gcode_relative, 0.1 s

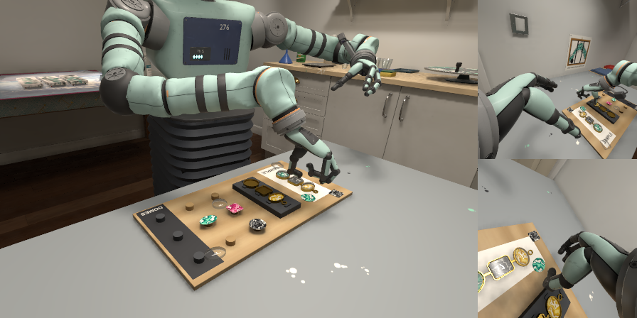R 593 -13 51, 0 0 -100, 87 50 0, 21, tips 13 16 90, 14 63 92, 5 37 63. L 480 199 205, 3 -80 -60, -99 5 -13, 81, tips 13 10 103, 18 -89 104, 3 -89 105. Camera 945 -399 316, -78 48 -40, 51 86 4

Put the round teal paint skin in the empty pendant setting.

T1 G91 G1 X0.6 Y-0.1 Z-0.2 A0.0 B0.0 C0.0 S21.2
